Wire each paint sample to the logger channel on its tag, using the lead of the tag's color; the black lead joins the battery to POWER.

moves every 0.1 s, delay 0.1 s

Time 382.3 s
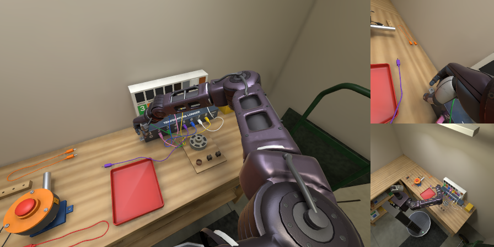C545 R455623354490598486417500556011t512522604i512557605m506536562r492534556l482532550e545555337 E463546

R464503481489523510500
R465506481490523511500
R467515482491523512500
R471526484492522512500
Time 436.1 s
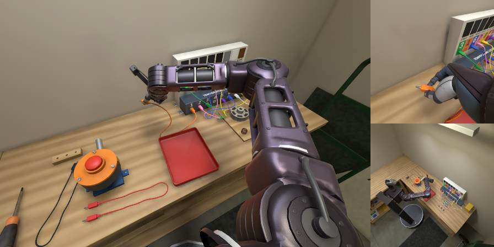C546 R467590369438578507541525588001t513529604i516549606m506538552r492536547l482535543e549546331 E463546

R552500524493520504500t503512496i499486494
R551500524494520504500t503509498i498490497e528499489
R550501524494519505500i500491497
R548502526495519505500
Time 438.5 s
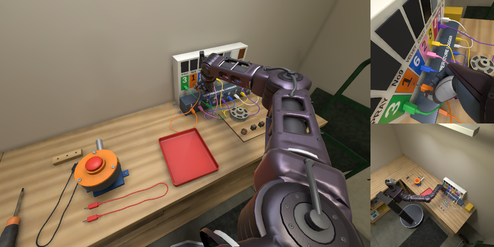C546 R517601408438570534577550539003t514528604i514549606m506538552r492536547l482535543e562551327 E463546

R498500502
R498499501
R498499501
R498499502
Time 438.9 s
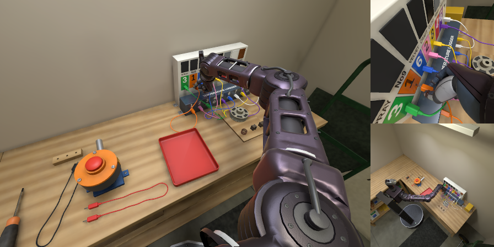C546 R516601410438570534578550539003t514528604i514549606m506538552r492536547l482535543e561552327 E463546

R498499502
hold
hold
hold
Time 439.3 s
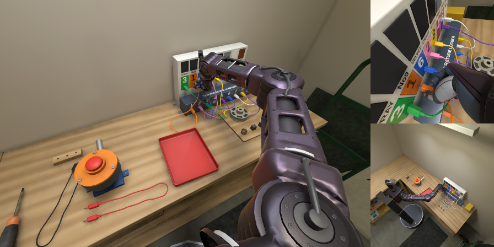C546 R516601411438570534577550539002t514528604i514549606m506538552r492536547l482535543e559552328 E463546

hold
hold
R498500499
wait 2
R499499500t502511497i501488496
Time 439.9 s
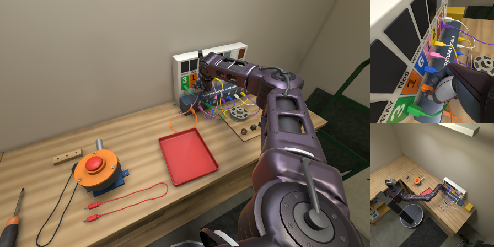C546 R516601411438570534578550539002t514528604i514549606m506538552r492536547l482535543e559552328 E463546

Rt502513496i501486495
Rt502515495i502484494
R497499501t504524490i505477489m500500501r500500501
R494498505t505534482i508468480
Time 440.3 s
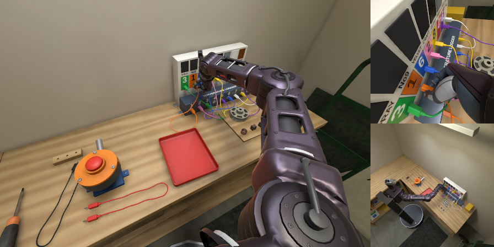C546 R516601411438570534577550539002t514528604i513548606m506538552r492536547l482535543e559552328 E463546

R492498507t505535481i508467479
R492499506r499500500
R492499504i508466478
Rt506533482r500500499
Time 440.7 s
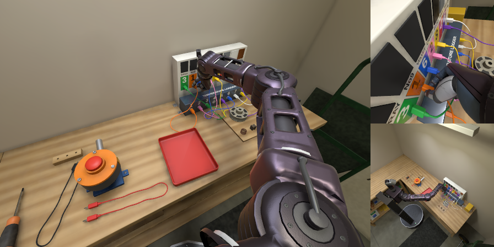C546 R514601413438571534578550539001t514530604i513549606m506538553r491536548l482535543e555552330 E463546

hold
hold
R496500502
R498500500
R499500499
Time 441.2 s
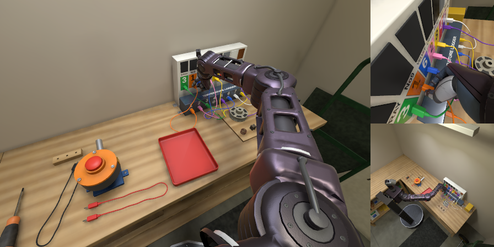C546 R514601413438571534578550539001t514530604i513549606m506538553r492536547l482535543e555552330 E463546

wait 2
R498499499t503526488i506473485
Rt501509497i502490496
R499499498t500499500i500501500
Rt500497500i500503500
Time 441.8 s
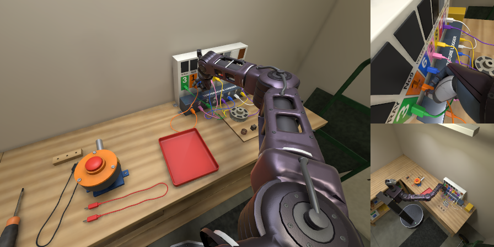C546 R515600412438570534578550539001t515530604i513550606m506538553r492536547l482535543e557552329 E463546

R501500495t500495500i499504500
R502500492t499495500i500504499m500499504r500500503l500500502
R504500490t499497500i500502499m500500504r500499503l500499502
R504499490t499499500m500498504r500498506l501498505
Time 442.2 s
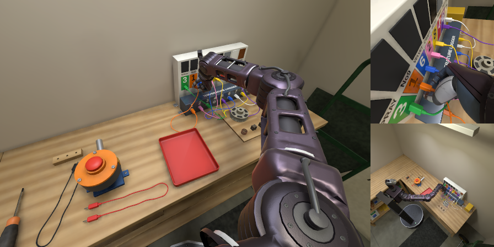C546 R515601410438570534577550539009t514524604i513555605m506537555r492536549l482535544e559552328 E463546

R503499493t499500500m500500505r500499503l500499503
Ri500499500r500500503l500500502
Rr500500502l500500501
Rm499500502l500500501
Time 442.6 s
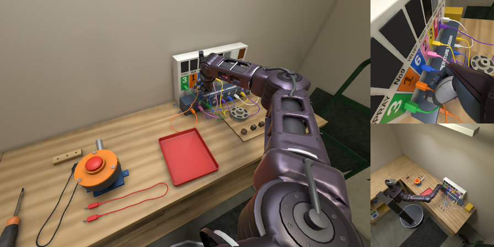C546 R516601408438570534577550539009t513524604i513555605m506537561r492534553l482533547e562552327 E463546

Rr500500502l500500501
Rt499504500i500497500l501500502
R499499498r500500501
Rt500504500i500497500
Rt500504500i500496500
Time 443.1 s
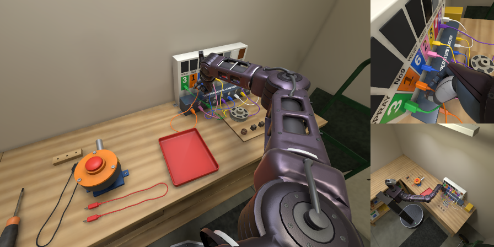C546 R516601408438570534577550539004t512527604i513552605m505537562r492534555l482533550e562552327 E463546

Rt500504500
Rt500504500i500496500
R499499499t500504500i501496500
Rt500504500i500501500
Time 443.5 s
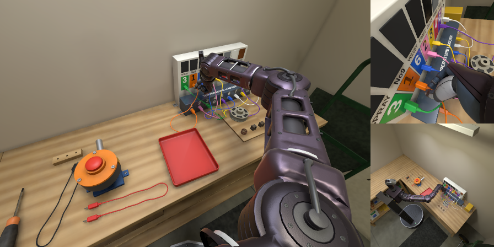C546 R516601408438570534578550539000t513531604i513549605m505537562r492534555l482533550e562552327 E463546

R497499501t500502499i500497499
R494498504t501508497i502489496m500500498r500500498l500500499
R492498505t502514494i503482493l500500498
R490498506t503516493i504482492m500500497r500500497
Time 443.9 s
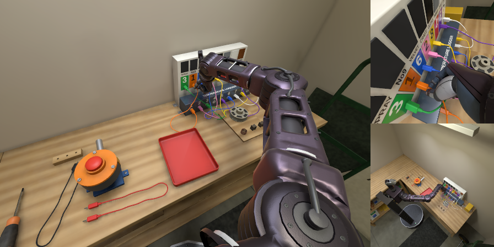C546 R515601409438571534578550539000t512533604i513548605m505537561r492534554l482533549e560552328 E463546

R489499506l500500498
Rm500500497r500500498l501500498
Rr500500498
Rm500500497r500500498l500500498
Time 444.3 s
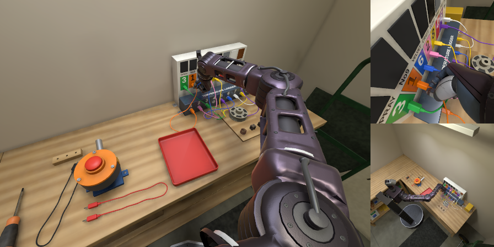C546 R514600410438571534578550538000t512535603i513549605m505537558r492534552l483533547e558552329 E463546

hold
Rm500500498r500500498l500500498
Rm500500498r500500498l500501498
R492499504
R490499505m500500498r500501498
R487498507
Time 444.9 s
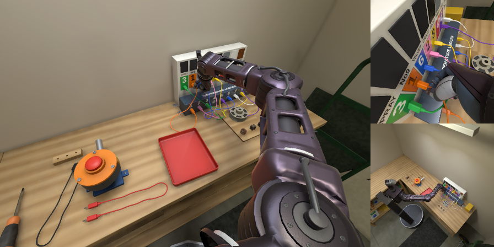C546 R514600410438571534578549538000t512536603i513550605m505537555r492534549l482534543e558552329 E463546

hold
R488499506
R493500503m500501499r499501499l500501500
R498500501
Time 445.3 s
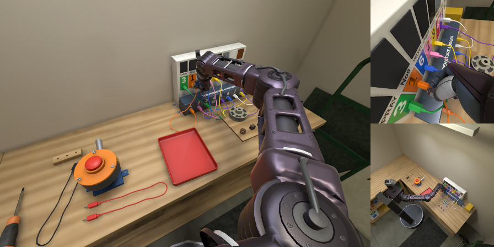C546 R513600411439571534578549538000t512536603i513550606m505537554r492535547l482534543e556552330 E463546

R499500500501499501500
R499499499
R498499499
hold
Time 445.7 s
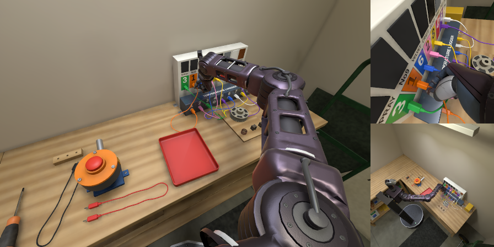C546 R515601409438571534578550538000t513536603i513550605m505538553r491536547l482535543e560552328 E463546

hold
Rr500501500
Rt501509496i503485494m500499501r500500501
Rt500499500i501495498m500499504l501499503
Rt500489501i500505500m500499505r500499504l501498505
Rt500487501i499508500m500499507r500498507l500499503
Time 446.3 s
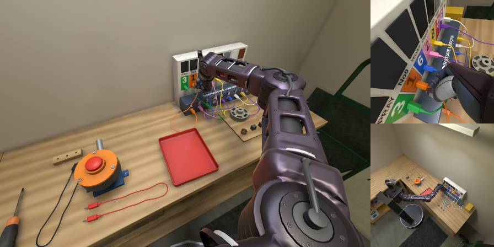C546 R515601409438570534578550539000t513533603i514550605m505537555r491536548l482534545e560552328 E463546

Rt500488501i499508500
Rt500494501i499506500m500500504r500499504l500500501
Ri499502500
Rl500500501
